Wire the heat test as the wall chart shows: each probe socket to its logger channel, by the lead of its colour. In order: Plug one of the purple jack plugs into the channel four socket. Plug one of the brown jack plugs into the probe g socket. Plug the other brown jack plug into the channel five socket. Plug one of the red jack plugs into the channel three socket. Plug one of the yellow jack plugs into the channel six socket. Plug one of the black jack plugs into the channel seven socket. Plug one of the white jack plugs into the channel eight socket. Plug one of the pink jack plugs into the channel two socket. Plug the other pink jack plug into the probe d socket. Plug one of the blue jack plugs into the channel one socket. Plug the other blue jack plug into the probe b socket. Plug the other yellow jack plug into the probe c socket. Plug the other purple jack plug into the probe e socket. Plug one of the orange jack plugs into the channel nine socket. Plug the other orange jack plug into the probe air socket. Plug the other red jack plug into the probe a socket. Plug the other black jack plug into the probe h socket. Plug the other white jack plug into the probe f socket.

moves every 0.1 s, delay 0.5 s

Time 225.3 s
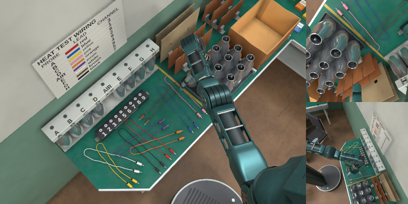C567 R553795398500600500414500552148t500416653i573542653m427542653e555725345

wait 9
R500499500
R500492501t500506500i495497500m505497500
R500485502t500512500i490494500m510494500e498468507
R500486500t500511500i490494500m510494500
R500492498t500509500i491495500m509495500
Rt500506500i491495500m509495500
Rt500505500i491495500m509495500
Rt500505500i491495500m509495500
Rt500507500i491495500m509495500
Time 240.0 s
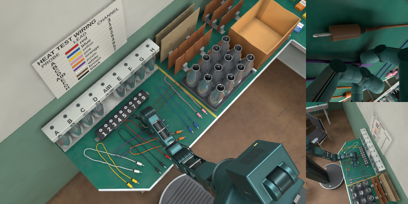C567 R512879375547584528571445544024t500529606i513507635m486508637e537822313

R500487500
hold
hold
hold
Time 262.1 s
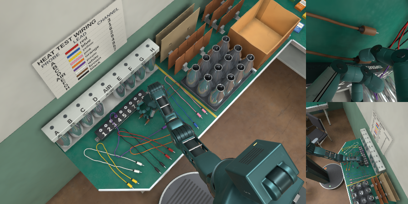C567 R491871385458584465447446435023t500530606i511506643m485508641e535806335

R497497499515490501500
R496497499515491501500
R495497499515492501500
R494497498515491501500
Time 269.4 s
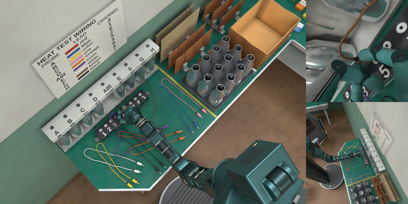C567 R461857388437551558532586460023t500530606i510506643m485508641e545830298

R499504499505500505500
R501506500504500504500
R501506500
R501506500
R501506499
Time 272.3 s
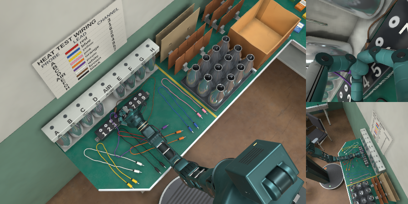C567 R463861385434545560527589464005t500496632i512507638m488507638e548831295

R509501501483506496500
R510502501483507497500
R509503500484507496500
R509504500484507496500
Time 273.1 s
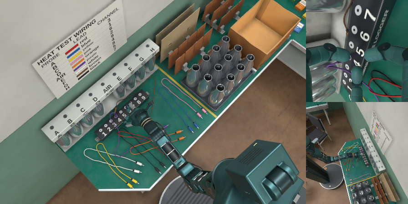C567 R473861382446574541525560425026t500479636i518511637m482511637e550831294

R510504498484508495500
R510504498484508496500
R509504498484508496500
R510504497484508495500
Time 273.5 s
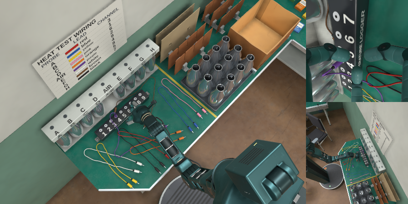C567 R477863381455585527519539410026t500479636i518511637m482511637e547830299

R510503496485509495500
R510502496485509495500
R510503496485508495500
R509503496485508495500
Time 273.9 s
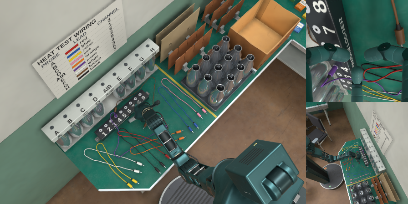C567 R482865379462592510509515401026t500479636i518511637m482511637e543827305

R509502496484509495500
R509501496484509495500
R509502496485509496500
R508502496485509496500
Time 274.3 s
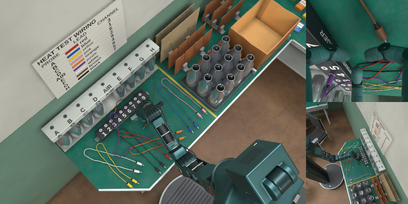C567 R486866377469595493495491401026t500479636i518511637m482511637e540824312

R507501496485509495500
R506501497486509495500
R504501498487509496500
R502501498490507497500
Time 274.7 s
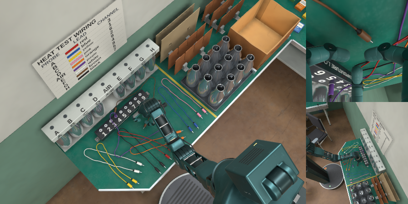C567 R490867375473593474481469407026t500479636i518511637m482511637e537819319

R501501499494505498500
R501501500497502499500
hold
hold
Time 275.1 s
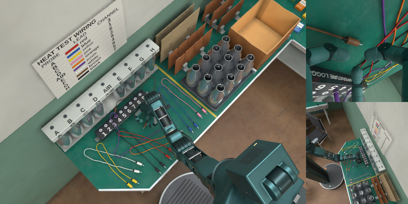C567 R494868373474587458466451420026t500479636i518511637m482511637e535813327

hold
Rt500507508
Rt500508507
Rt500516498
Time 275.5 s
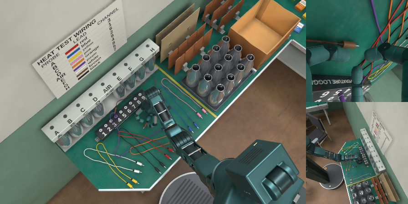C567 R494868372474584452460445427026t500479636i518511637m482511637e534811329

Rt500521489
Rt500521488
Rt500519486
Rt500517484
Rt500516483
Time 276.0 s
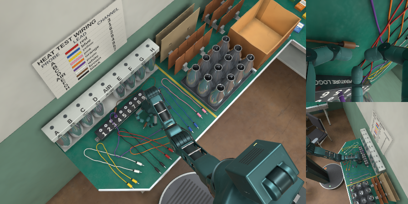C567 R494868372474584452460445426022t500486643i518511637m482511637e534811329

Rt500514484
Rt500510488
hold
hold
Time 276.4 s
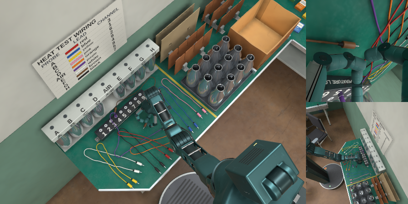C567 R494868372474584452460445426020t500511627i518511637m482511637e534811329

R501507503500499500500
R501514506500498500500
R502517506500498500500
R502518505500498500500
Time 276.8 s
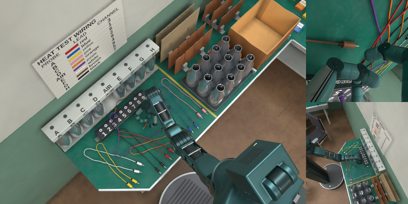C567 R494868372474584452460445426031t500528608i518511637m482511637e534811329

R501517503t500500499
R500514501501499500500t500500498
R500507500
R499502500
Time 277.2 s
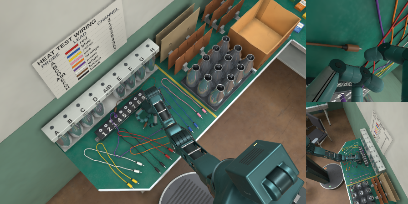C567 R494872374475584451461445426032t500529607i518511637m482511637e534809331

Rt500500501
hold
Rt500500502i493496502m507496502
hold
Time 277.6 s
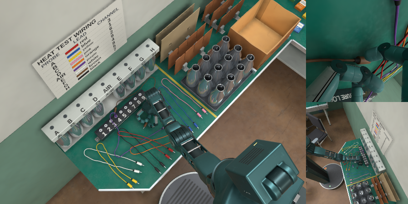C567 R495879375476584451463445425032t500529605i518511637m482511637e533807333

Ri488493491m512493491
Rt500500498i490494490m511494490
Rt500500497i491495491m509495491
Rm509495494
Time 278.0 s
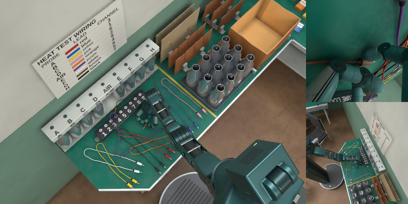C567 R495879375476584451463446425028t500529606i516509638m484509638e533807333

Ri491494494
Rt500500501
hold
Rt500500502
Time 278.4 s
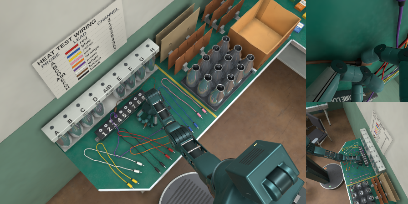C567 R495879375476584451463446425024t500529605i514508636m487508636e533807333

Rt500500502
hold
hold
R500491500
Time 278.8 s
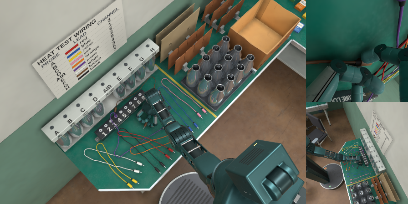C567 R495879375476584451463446425024t500529605i514508636m487508636e533807333

R500482500
R500480500
R501483499
R500490499
R500497500
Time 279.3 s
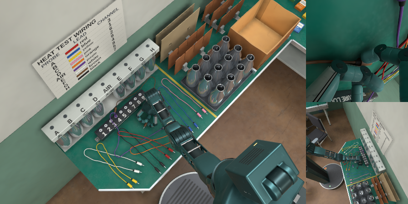C567 R495878375476584451463446425024t500529607i514508636m487508636e533808333

hold
hold
hold
R503488503502498501500
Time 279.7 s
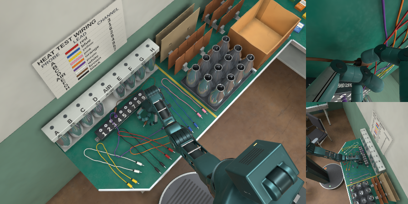C567 R495871375476584452463446425024t500530607i514508636m487508636e534809332

R507476507505495502500
R512465511509492503500
R516456512511490504500
R520453512512489505500
R521452512513489505500
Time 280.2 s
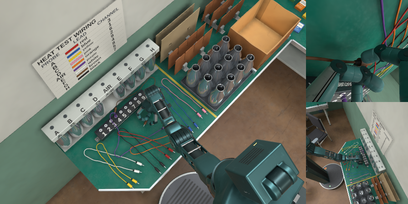C567 R495870375476584451463446424024t500529607i514508636m487508636e534809331

R522453511514490504500
R523453511514490504500
R523453510514490504500
R524452509514491504500
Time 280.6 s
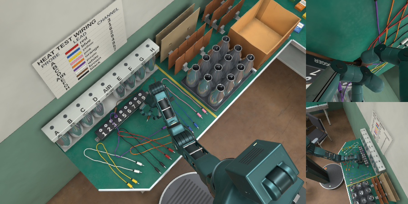C567 R501853380477589462476456413024t500530607i514508636m487508636e538812330

R524453507514491504500
R524454506515491503500
R524454506515491503500
R524455504515491503500
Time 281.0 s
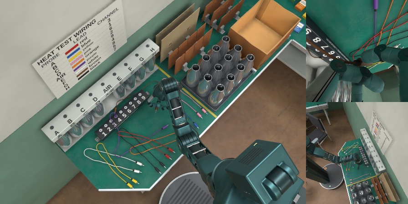C567 R511832386475594478493476403024t500530607i514508636m487508636e543812332

R524455503516491502500
R524456503516491502500
R524456502515492502500
R523459501514493501500
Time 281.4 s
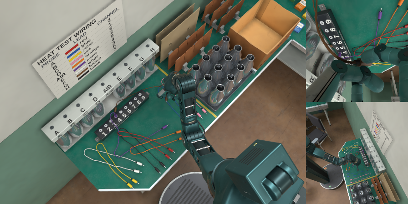C567 R521812389472596497507499400024t500529607i514508636m487508636e549809337

R520464501513494501500
R517469500512494501500
R515473499510495500500
R514475498509496500500
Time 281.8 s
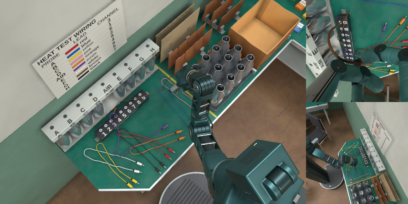C567 R532792391468593517520524405024t500530607i514508636m487508636e557803344

R513476498509496500500
R513476499509496500500
R514476499509496500500
R514477498509496500500
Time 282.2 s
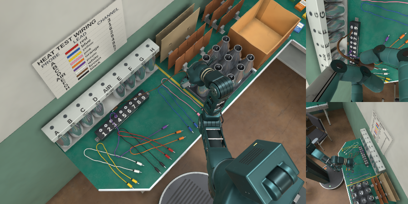C567 R540776392465588532528542414022t500529607i512507635m488507635e566797349

R514476497509497500500
R514476497509497500500
R515476497509496500500
R515477496509496500500
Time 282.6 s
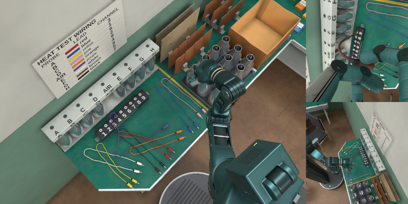C567 R546765392463583542534554423022t500530607i512507635m488507635e574792351

R514479497508497500500
R511483497506498500500
R506490498504499500500
hold
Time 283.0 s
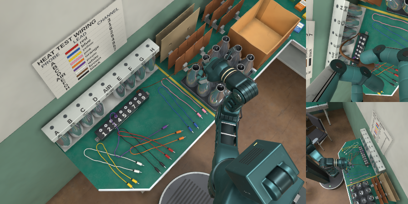C567 R553754391461577551538564433022t500530607i512507635m488507635e584787352

hold
hold
hold
hold
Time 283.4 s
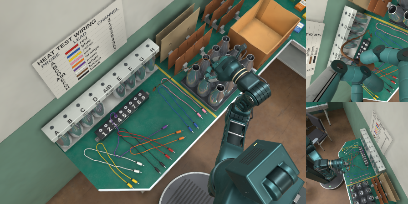C567 R558746389459571557540571442022t500529607i512507635m488507635e591783351

hold
hold
hold
hold
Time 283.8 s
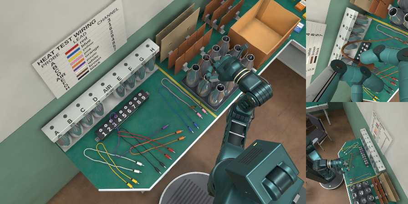C567 R558745389459570558540571442022t500530607i512507635m488507635e591783351

hold
hold
hold
R500500500
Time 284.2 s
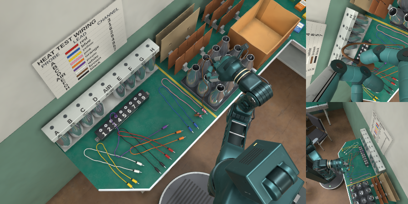C567 R558746389459570558540571442022t500529607i512507635m488507635e591783351

hold
hold
hold
hold
